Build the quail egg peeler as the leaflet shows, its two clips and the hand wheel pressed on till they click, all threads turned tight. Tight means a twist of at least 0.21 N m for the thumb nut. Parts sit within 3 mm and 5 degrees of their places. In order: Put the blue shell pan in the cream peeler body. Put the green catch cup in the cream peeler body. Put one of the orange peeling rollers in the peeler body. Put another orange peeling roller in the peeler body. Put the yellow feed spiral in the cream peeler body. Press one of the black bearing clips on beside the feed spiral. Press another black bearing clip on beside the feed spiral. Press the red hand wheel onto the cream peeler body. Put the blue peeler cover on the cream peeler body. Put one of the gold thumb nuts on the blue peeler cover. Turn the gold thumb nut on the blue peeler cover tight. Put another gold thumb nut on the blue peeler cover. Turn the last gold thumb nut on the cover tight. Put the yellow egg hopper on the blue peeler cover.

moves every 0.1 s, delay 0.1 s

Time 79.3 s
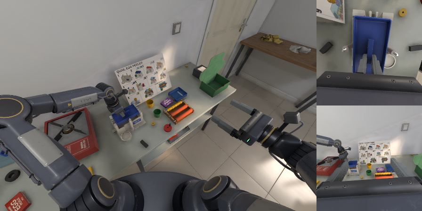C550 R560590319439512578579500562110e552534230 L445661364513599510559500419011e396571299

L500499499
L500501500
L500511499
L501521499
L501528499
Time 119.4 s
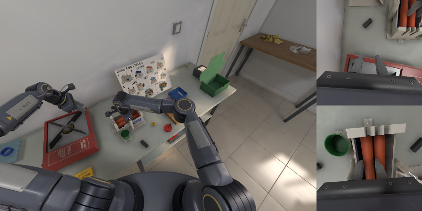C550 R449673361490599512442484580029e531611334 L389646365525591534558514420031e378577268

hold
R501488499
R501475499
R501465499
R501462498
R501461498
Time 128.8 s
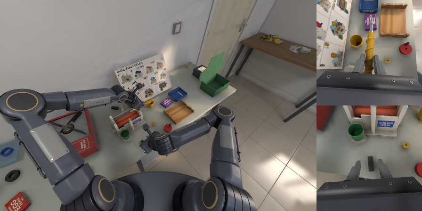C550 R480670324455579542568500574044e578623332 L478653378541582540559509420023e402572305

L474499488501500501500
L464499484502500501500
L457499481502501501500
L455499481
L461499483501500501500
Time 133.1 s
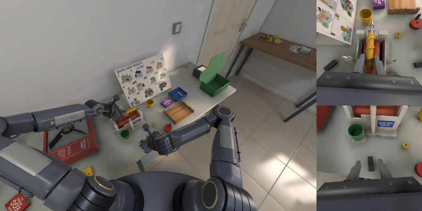C550 R480670324455579542568500574044e578623332 L450661367542579545559514420023e385576285

L501504499
L501505499
L501506499
L501506499
L500505499500500500500
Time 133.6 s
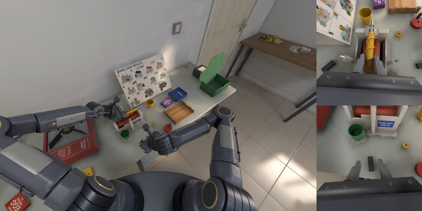C550 R480670324455579542568500574044e578623332 L450664367543578546559514420023e384578287

L501502499
hold
hold
L501502499
L501505499
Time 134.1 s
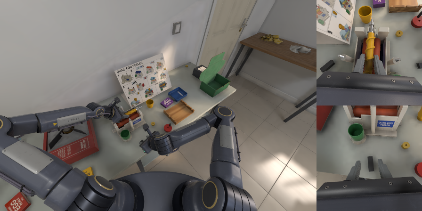C550 R480670324455579542568500574044e578623332 L450665367543578545559514420023e384578287

L501506499
L501504499500500500510
L501502499500500500509
hold
hold
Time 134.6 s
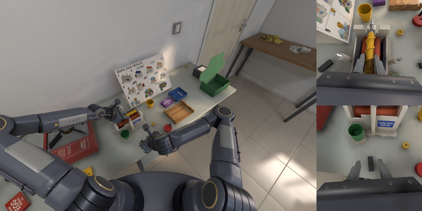C550 R480670324455579542568500574044e578623332 L450668367543578546559514420023e384580288

hold
hold
hold
hold
hold
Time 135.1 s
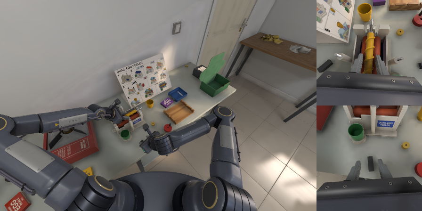C550 R480670324455579542568500574044e578623332 L450668367543578545559514420032e384580288

hold
hold
hold
hold
hold
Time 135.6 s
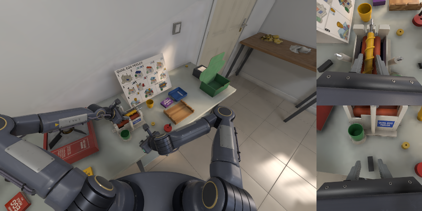C550 R480670324455579542568500574044e578623332 L450668367543578545559514420032e384580288

hold
hold
hold
hold
hold
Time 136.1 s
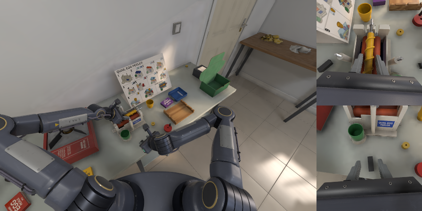C550 R480670324455579542568500574044e578623332 L450668367543578545559514420032e384580288

hold
hold
R499510502500499500500
R497521504
R495528505500499500500
R495530506e501522497
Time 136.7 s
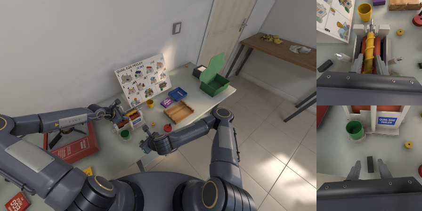C550 R479676326454579541567500574044e578626332 L450668367543578545559514420032e384580288

R496526504e500520497
R498519502e500515497
R500509500
R500502499
hold
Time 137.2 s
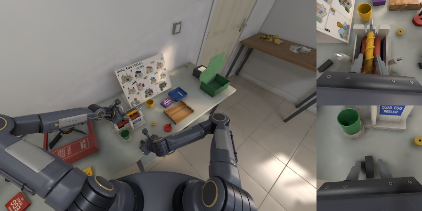C550 R478687328454579541567500575044e578635330 L450668367543578545559514420032e384580288

R501499499500500500460
R501499499500500500460
R501499499500500500460
R500499499500500500460
R500499500500500500473
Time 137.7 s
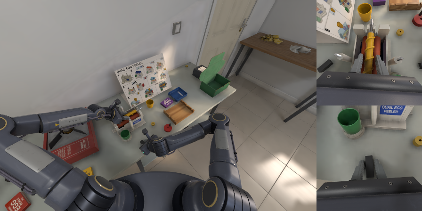C550 R478686328454579541567500575020e577634330 L450668367543578545559514420032e384580288

hold
R501500499
hold
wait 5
R501488499 L499487498
R501475500 L498474497
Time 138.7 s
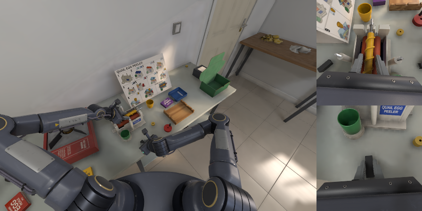C550 R477686328454579541567500575018e577634331 L450668367543578545559514420032e384580288

R500463503 L497465496
R499456506e500471504 L496462498500502501507
R497453511500501500500e498471503 L492462505498505505500
R496453515500502500500 L487466513496508508510
R496454520500503501500 L485475518495511510500
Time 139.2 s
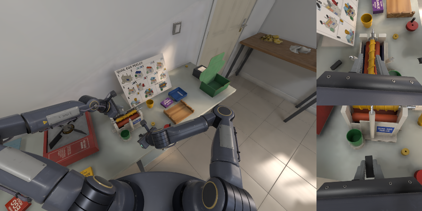C550 R477667331455579541567500574018e577621333 L447651367542580543556515418032e383575281

R495459523501503501500 L485487519495512510512
R494469526501503500500e495483500 L487494517495510509500
R494481525500503500500e495494501 L490498512496507507500e508503518
R496491517 L493499508498505506500
R498497512501501500500 L494499507498505505500
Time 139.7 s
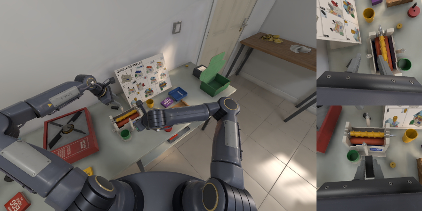C550 R474648343457579543571500570018e575608333 L439643376535589528537514408044e386577290

R497500516501502500500 L490501512497507507500
R495500523500503500500 L485501517496509509500
R494500529500504500500e493503502 L484500519495510510500
R494499531500504500500e490506503 L485500517496510510500
R495499524500503501500e494503502 L490499511497507507500
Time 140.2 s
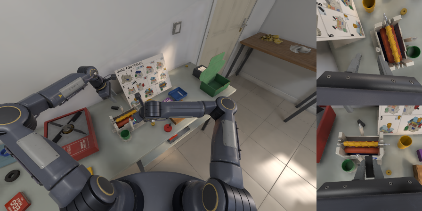C550 R471647355459579545574500567018e573608334 L432643384525595517521512403044e392581300

R496498516e496500501 L494499508498505505500
R497500513501502500500e496502501 L493503508498505505500
R497501518e492504502 L490506511497507507500
R495507527500503500500 L487519515496508509500
R493512533500504500500 L486531518496509510500
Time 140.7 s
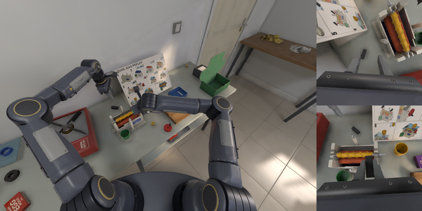C550 R468648367461579547577500564018e569610335 L427645391515598509507508401044e398584309

R493515530500504500500 L487540516496509508500
R495514522501503500500 L489541512497507507500
R498508511 L492537508498505506500
R501502502 L495527505499504504500
L498514502
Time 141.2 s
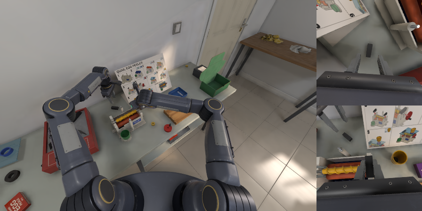C550 R465655380464579549581500559018e563613335 L420666398502600500492500400044e407598321

R501499499
L501499499
hold
hold
R500501498
R500504498
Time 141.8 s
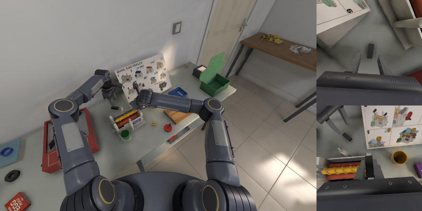C550 R465655380464579550581500559018e563613336 L419670399500600500490500401044e407600322

R500505498
R501505498499501501500
R501505499
R501506499500500500500
R501508499e500509500 Le502502502
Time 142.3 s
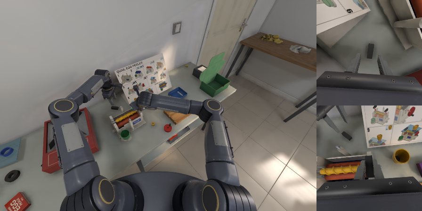C550 R464658380464579549581501559018e563615336 L419670399500600500490500401044e407600322

R501509499
R501505499
hold
hold
R500504500
R499508501499500499500
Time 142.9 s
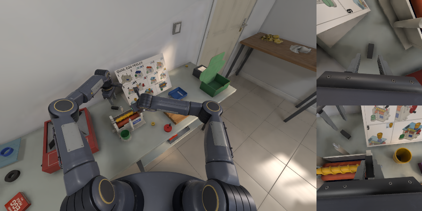C550 R464661380464579550581500559018e563618336 L419670400500600500490500401044e407600322

R499512501
R499515502 L500500500
R498517503
R498517503498500499500
R499514502
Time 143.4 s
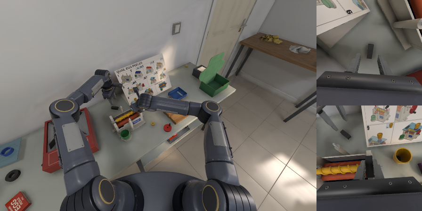C550 R464661381464579550581500559018e561618337 L419670400500600500490500401044e407601324

R500510501
R500506500499500500500
R500503499500500500500
hold
R500502499
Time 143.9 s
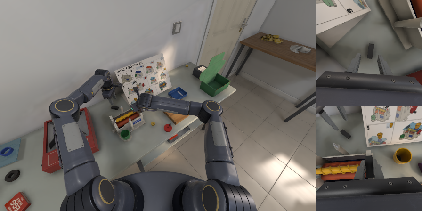C550 R464661380464579549581500559018e562617336 L419670400500600500490500401044e408600323

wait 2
R500502499500500500508
R500501499
hold
R500500499
R501499499
R501498499
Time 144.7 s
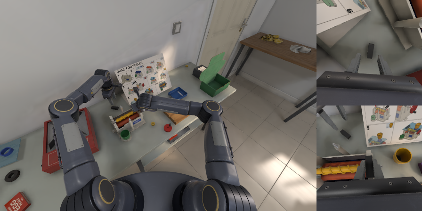C550 R464661380464579549581500559019e562617336 L419670400500600500490500401044e407600322

hold
R500498499
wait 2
R501497499500500501490
R501495499
R501494499
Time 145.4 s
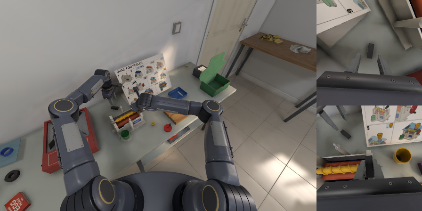C550 R464660380464579549581500559019e563616336 L419670400500600500490500401044e407600322

R500495499
R500496499
R501498499
hold
hold
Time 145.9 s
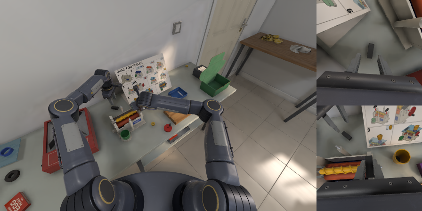C550 R464659380463579549581501559018e563615336 L419670400500600500490500401044e407600322

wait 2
R501503499500500499500
R501505499
R501504499
R501503499
R501502499
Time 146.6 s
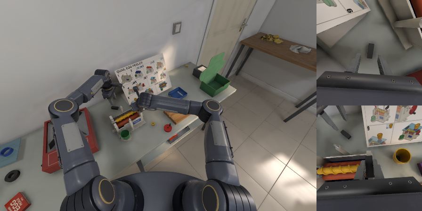C550 R464660380464580549581500559018e562616336 L419670400500600500490500401044e407600322

hold
R501500499
Re499506500
hold
hold
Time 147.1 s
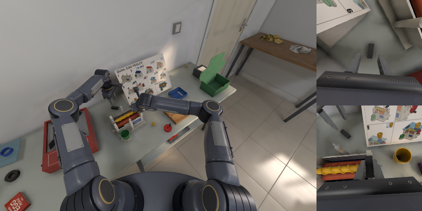C550 R464661380464580549581500559018e562617336 L419670400500600500490500401044e407600322

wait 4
R501500499
hold
hold
R500505500
R500510501
R499514502499500499500
R499518502
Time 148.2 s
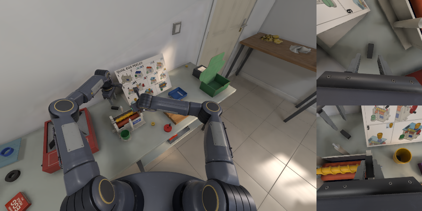C550 R464662381464579550581500559018e562618336 L419670400500600500490500401044e407600323

R498520503
hold
R499516502
R500512501
R500508500
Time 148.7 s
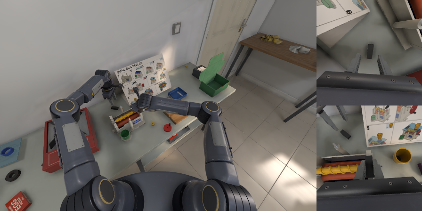C550 R464662381464579550581500559018e562618337 L419670400500600500490500401044e407601324

R501504499499501500500
R500502500
hold
R500502500500500500500
hold
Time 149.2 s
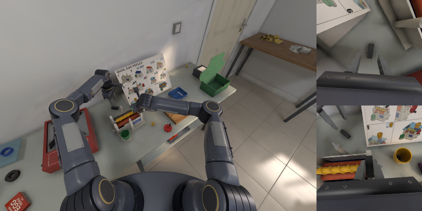C550 R464662380464579549581500559018e562618336 L419670400500600500490500401044e407600323

R500502500500500500508
R501502499
hold
hold
R501501499
R501500499
R501499499
hold
hold
R501500499
R501501499
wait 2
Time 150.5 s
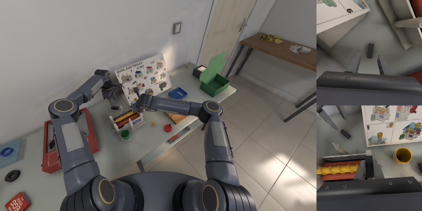C550 R465662380464579549581500559019e563618336 L419670400500600500490500401044e407600322

hold
R501502499500500500513
hold
hold
hold
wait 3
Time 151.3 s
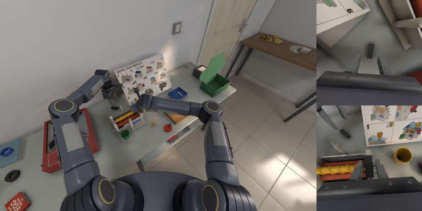C550 R465662380464579549581500559032e563618336 L419670400500600500490500401044e407600322

hold
L501511498500501500500
L502523496500502500500
R501499499 L502531495500502500500
L502532496500502500500
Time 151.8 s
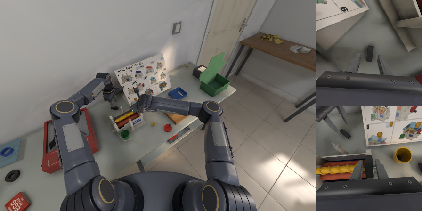C550 R465662380464579549581500559032e563618336 L420677399500600500488500401044e407603322

L502527497
L501519498
L501510499
hold
hold
